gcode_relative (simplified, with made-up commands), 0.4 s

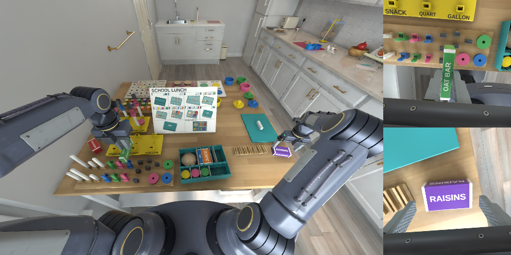R 435 -552 61, 0 0 -100, -21 -98 0, 106. L 337 258 260, -1 0 -100, -1 -100 0, 17. Base. Head -2 49. Camera 50 -3 693, 66 -2 -75, -3 -100 0

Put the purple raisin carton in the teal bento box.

T1 G91 G1 X1.0 Y-1.2 Z-19.1
T2 G91 G1 X0.0 Y0.0 Z0.0 A0.0 B0.0 C0.0 S14.1
